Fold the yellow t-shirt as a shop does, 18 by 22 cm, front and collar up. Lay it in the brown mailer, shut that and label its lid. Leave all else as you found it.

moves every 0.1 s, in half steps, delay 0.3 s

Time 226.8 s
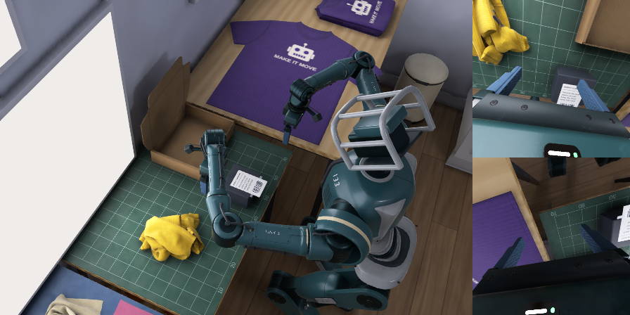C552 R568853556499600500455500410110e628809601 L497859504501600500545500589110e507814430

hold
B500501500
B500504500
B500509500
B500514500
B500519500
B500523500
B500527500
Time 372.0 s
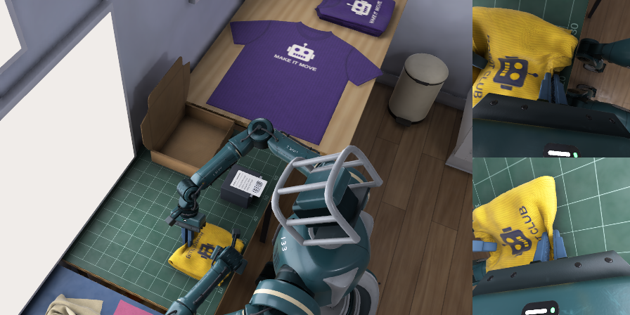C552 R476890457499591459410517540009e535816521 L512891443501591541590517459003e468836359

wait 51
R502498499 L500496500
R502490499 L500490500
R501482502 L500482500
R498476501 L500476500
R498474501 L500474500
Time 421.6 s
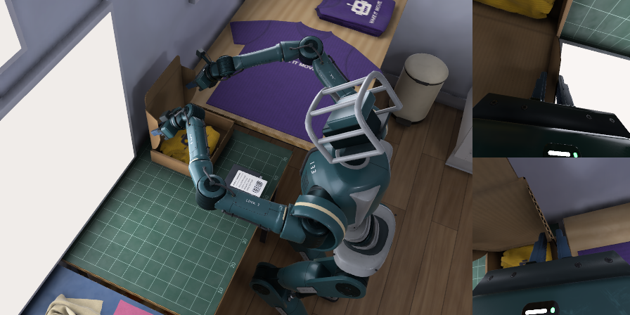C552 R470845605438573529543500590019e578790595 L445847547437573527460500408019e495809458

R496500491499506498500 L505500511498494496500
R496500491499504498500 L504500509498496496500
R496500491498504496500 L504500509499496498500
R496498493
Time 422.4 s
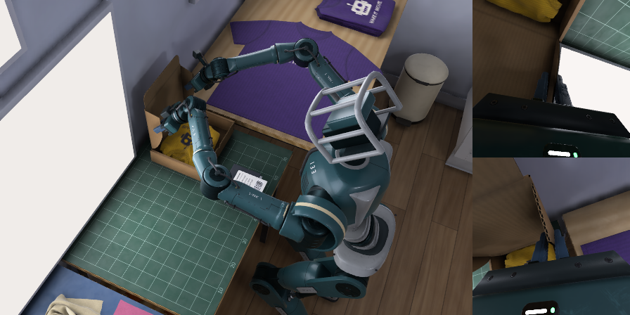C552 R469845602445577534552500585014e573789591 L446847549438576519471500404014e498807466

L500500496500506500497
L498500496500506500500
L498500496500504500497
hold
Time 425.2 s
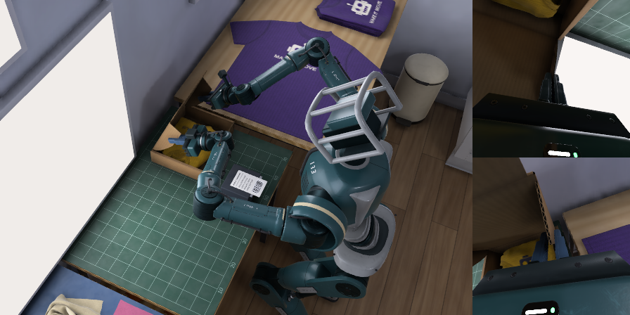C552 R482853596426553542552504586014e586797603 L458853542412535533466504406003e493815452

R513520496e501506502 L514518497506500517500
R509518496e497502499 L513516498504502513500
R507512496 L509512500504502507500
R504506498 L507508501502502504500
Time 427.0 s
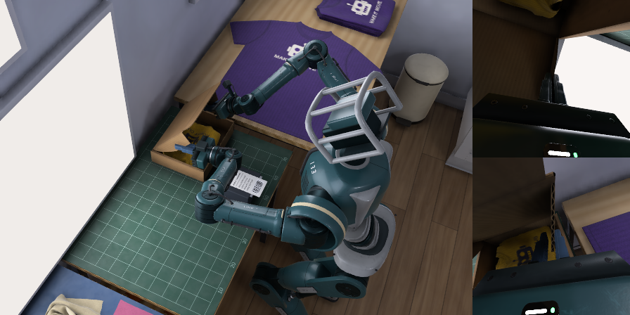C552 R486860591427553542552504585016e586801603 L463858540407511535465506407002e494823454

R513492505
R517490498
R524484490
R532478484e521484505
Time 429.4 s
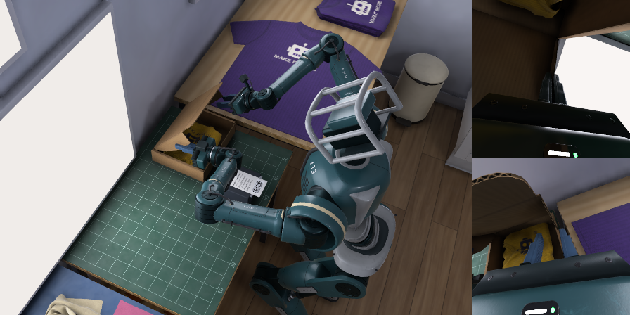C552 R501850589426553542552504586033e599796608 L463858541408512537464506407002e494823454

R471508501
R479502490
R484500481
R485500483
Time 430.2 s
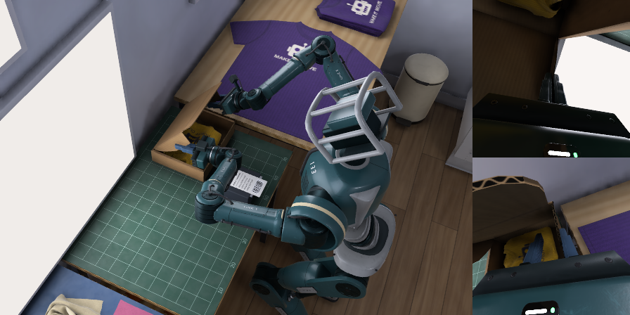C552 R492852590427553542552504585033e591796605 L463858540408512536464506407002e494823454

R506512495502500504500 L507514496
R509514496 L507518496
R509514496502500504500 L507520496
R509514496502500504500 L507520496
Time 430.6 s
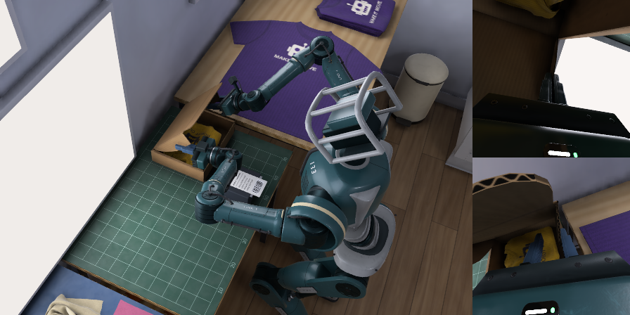C552 R491853589426552542552504585033e590797605 L464859540407511536464506407002e494823454

R506514495 L507518496
R503510496501498502500 L505516497
R502506499e496498497 L504514498
R502504499501500502500
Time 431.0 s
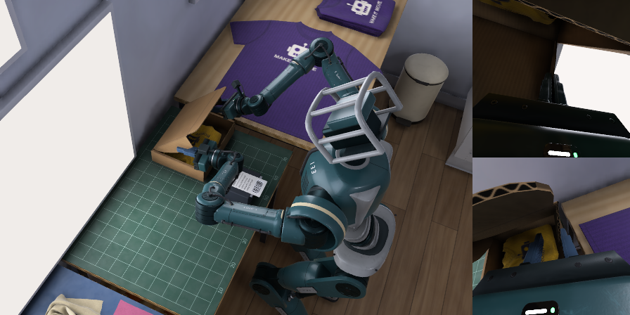C552 R493856588425550543552505585033e591799605 L465862539407510536464506407003e494825454

R499502498 L501510497
L501510497496498496500
hold
hold
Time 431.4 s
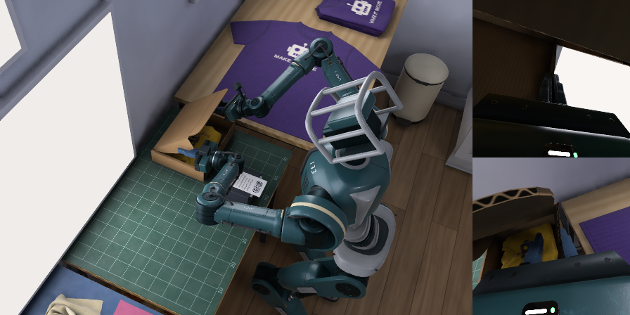C552 R494857588424549543551505586033e591800606 L466863539407510536464507407002e495826454

R500500504
R504500509
R512496510
R521490505
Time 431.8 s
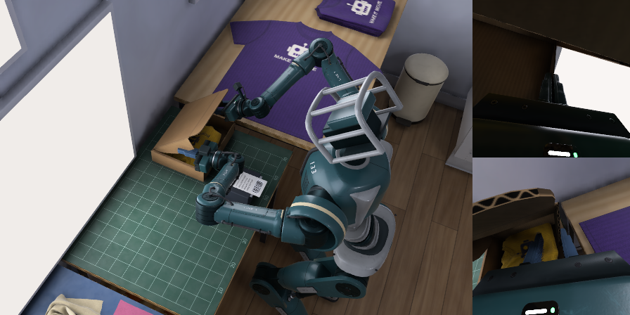C552 R494857587424549543551505586033e590800605 L466863539408511536464506407002e495826454

R528484497 L499506498
R532482488500500500496
R534480483
R534478479499500498487
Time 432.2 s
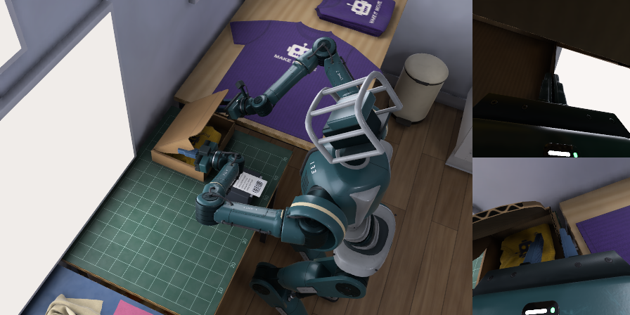C552 R497856589424549543551505586033e594800607 L466863539408511536464506407002e495826454

R533476477500498496500e518478500
R531476473500494491476
R528474475498492487500
R524474472497490486484
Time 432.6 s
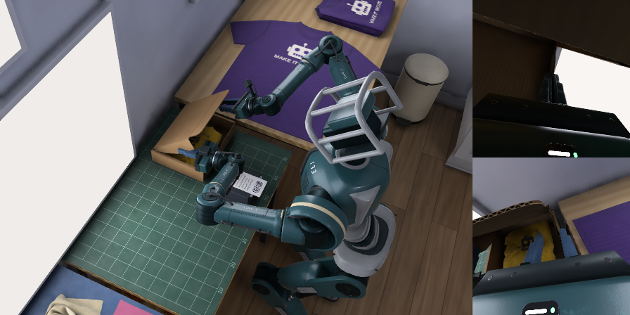C552 R504851585424549542551505586030e599798608 L466863539408512537464506407002e495826454

R520470472496490484500
R517468471495492485500
R513466473494496483500
R510466475494498483500e499460485
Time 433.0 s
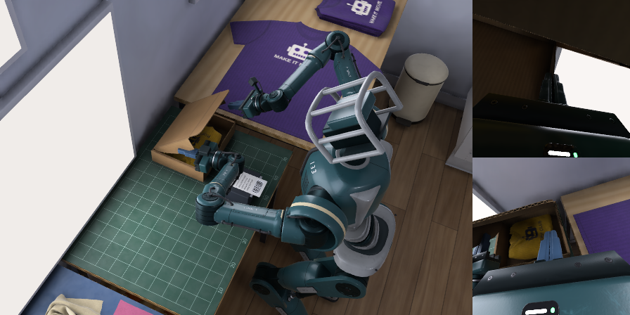C552 R510846579426556537545501589000e603793608 L466863539408512537464506407002e495826454

R504464476492500484500
R499464476492500484500
R496464475491500482500
R492464475491500482500
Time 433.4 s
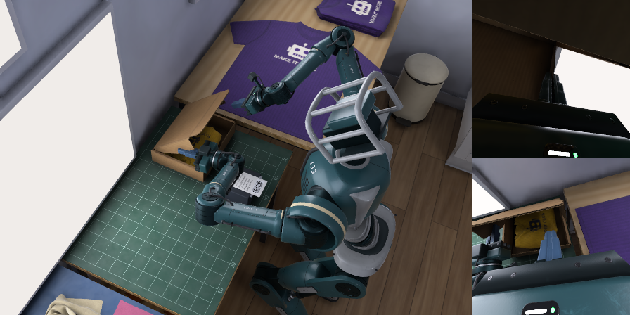C552 R513839574432566532543500591000e605786606 L466863539408512537464506407002e495826454

R489464474491500482500
R487466473491500482500
R484470472491500482500
R482472473493500481500
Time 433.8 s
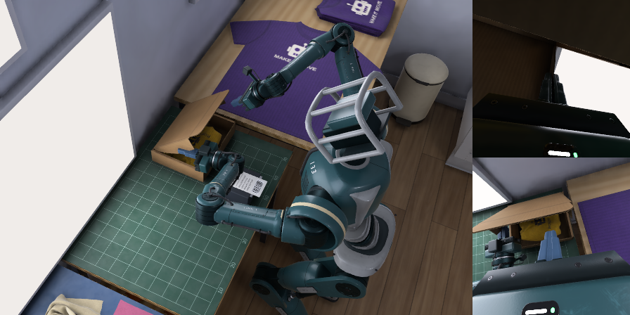C552 R512831568441576528542500591000e602780602 L466863539408512537464506407002e495826454

R477474471493500481500
R471476474492500484500e459480467
R467484474492502484500
R465490475492502484500
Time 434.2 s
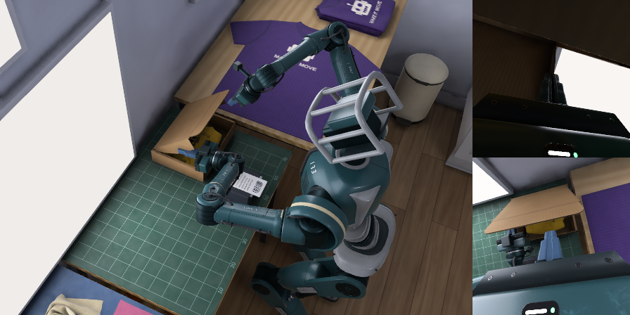C552 R509824562452585523542500591000e595775597 L466863539408512537464506407002e495826454

R466500477492500484500
R466506481493500486500
R470510484494500487500
R475510486496500491500
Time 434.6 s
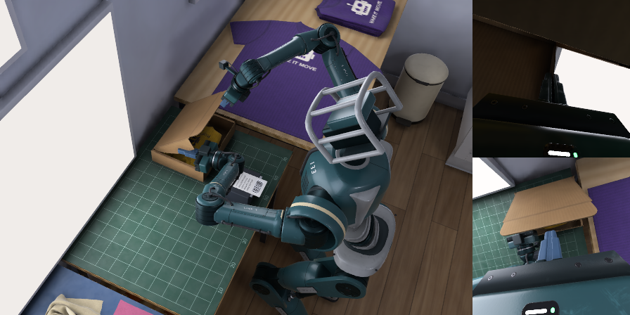C552 R502821556463591518543500590000e586772590 L466863539408512537464506407002e495826454

R485510492497500495500
R489510496
hold
R497502499500500500500
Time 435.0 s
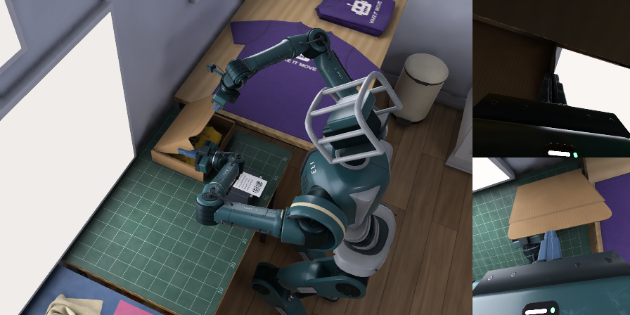C552 R497823553471595514543500590000e577773585 L466863539408512537464506407002e494826454

hold
hold
R499508503
R496516504
R494520505
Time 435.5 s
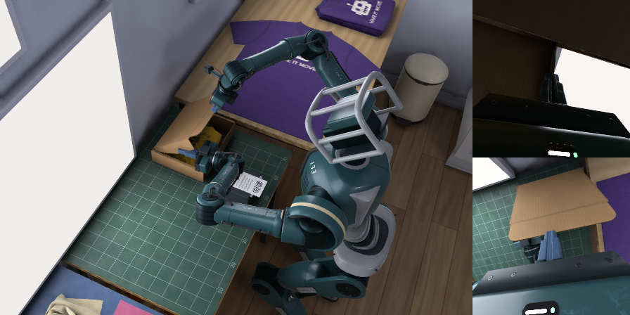C552 R496824553472595513543500590000e575774584 L466863539408512537464506407002e495826454

R495518503500502500500
R500516500
R505514497501500502500
R510514497
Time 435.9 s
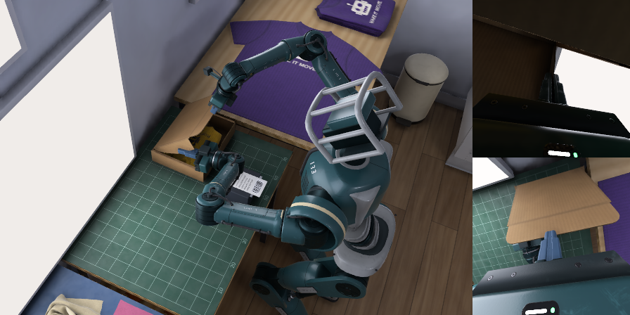C552 R495827553472595513543500590000e575775585 L466863539408512537464506407002e494826454

R510518497501500502500
R510520497501500502500
R510522497501500502500
R508524498502500504500
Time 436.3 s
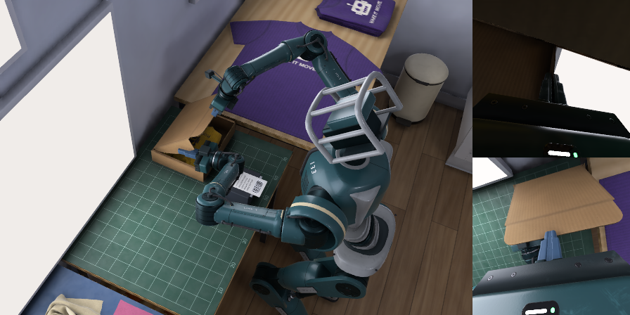C552 R496830553471595514543500590000e575776586 L466863539408512537464506407002e495826454

R505526497503500505500 L496498500499498498500
R503528501505500506500
R501528502506500508500
R501524502504500509500
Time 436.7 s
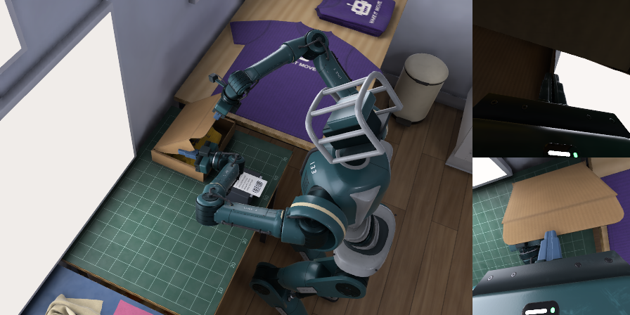C552 R498833552468593515543501590000e577776587 L466864539408512537464506407002e495826454

R499522503504500507500e503498501 L500498500
R499516503502500504500
hold
hold
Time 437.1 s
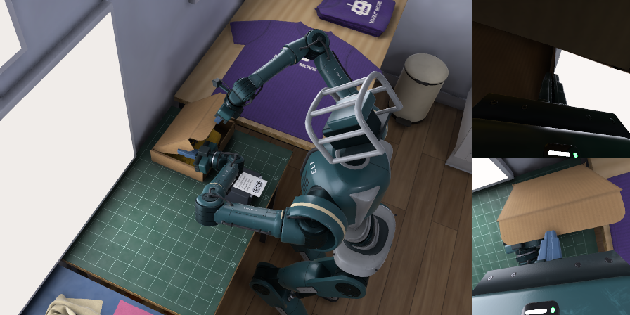C552 R499837551462591518543500590000e578777588 L466864539408512537464506407002e494826454

R496516502503500505500
R496526502505500511500
R495532503506500513500
R493530504506500513500
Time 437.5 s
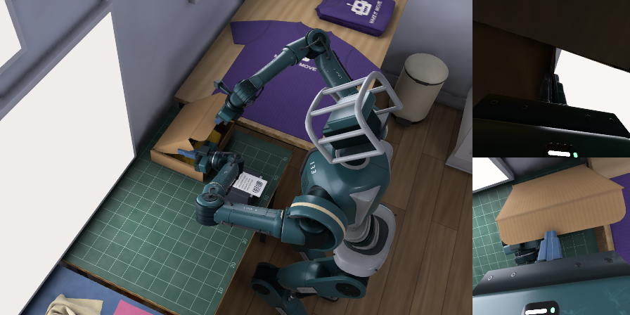C552 R499838552460590518543500590000e578776588 L466864539408513537464506407002e494826454

R491528504507500514500
R489526505508500516500
R487526506508500516500
R487524504508498516500
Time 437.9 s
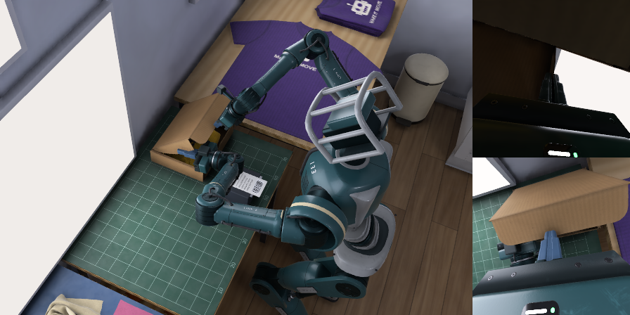C552 R498843552452585523543500590000e578777589 L465864539408513536464506407002e494826454

R485522505507498514500e488506495
R485518505507500514500
R485516505505500511500
R485514505504500509500
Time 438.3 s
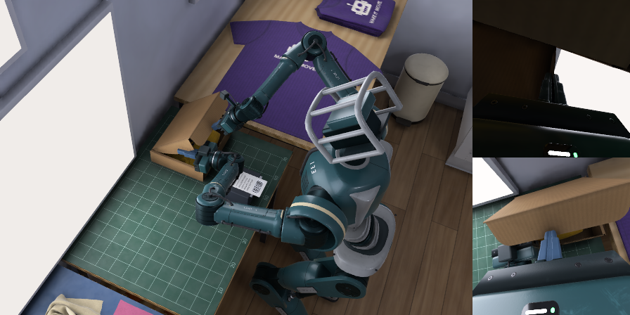C552 R495848553442577527543500590000e576779589 L465864539407512536465506407002e495826454

R485512505
R487510506502500504500 L503500501
hold
hold
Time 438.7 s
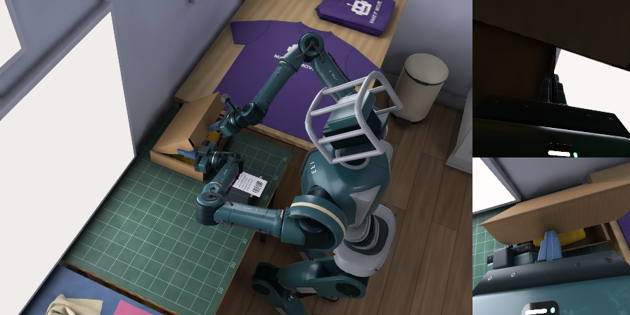C552 R493850554436571531543500590000e574780588 L465864539407513536465506407002e495826454

hold
R489506505499496498500
R483508511498494496500
R479508512498496496500
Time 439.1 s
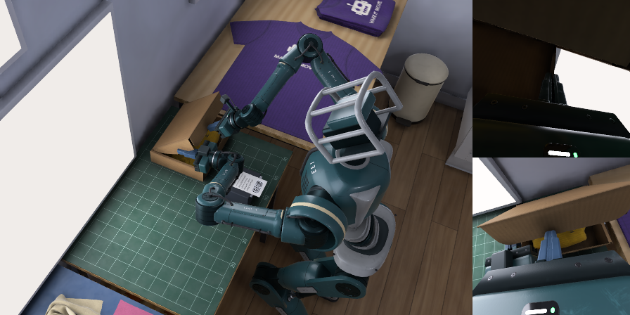C552 R492851555435570531543500590000e574781588 L465864539407513536465506407002e495826454

R479504511498498496500
R478502509498500496500
R479500511498500496500
R479498511498500496500
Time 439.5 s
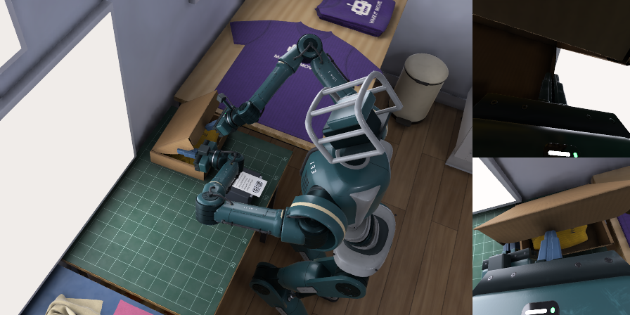C552 R489852556436571528541500591000e574782589 L465863539407513535466505406002e495826454

R479496508498500496500
R485496505e493494490
R489496505e496494493
hold
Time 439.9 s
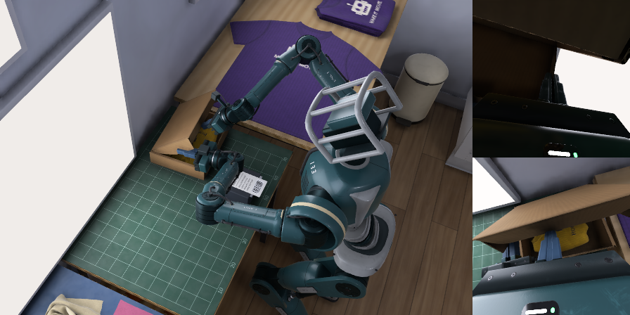C552 R485852558438574527540500591000e573783588 L465863539407513534466505406002e495826454

hold
R502498499
R512500496
R519498493
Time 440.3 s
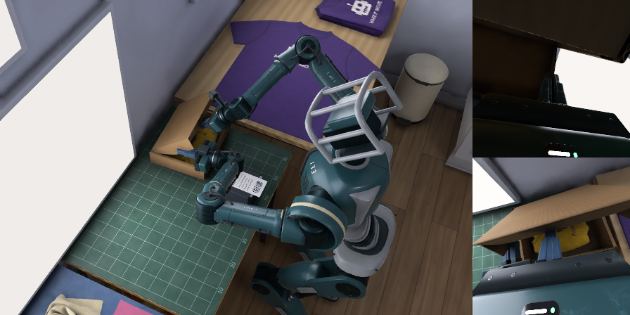C552 R484852558439575527540500591000e572782587 L465863539407513534466505406002e495826454

R522496491
R521494489
R520494490
R516492492
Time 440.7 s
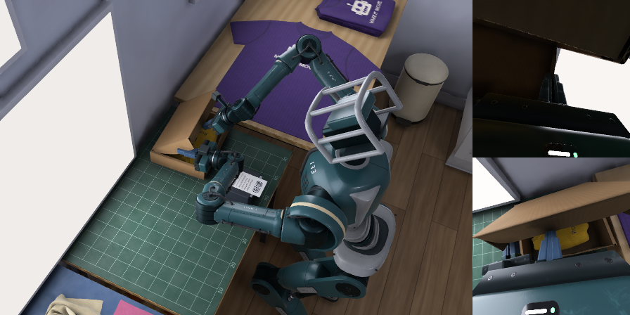C552 R487852557439574527540501591000e573782588 L465863539407513535465505406002e495826454

R512492496
R505494497
hold
hold
